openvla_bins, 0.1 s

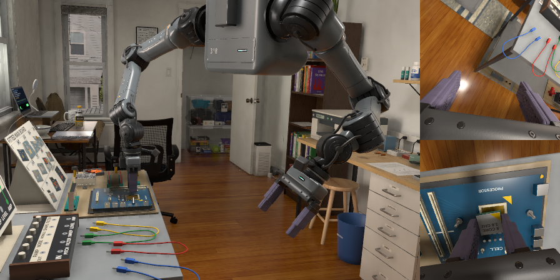R -289 175 1470, -3 98 18, 30 18 -94, 39. L 160 184 930, -62 79 4, -50 -44 74, 94. Camera 517, 3 -98 -18

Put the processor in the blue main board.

127 132 127 128 130 128 78 128 128 128 128 128 128 255
